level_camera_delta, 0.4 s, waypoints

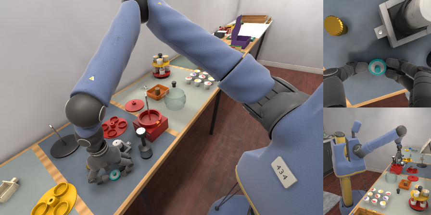R -237 577 287, 0 100 0, 89 -1 46, 40, tips 0 -33 158, 15 30 160, -15 30 160. Base. Camera 579, -5 63 78, 100 8 0

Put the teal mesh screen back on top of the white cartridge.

R500501500500500500494t500504499i500497500m500497500 B500500500
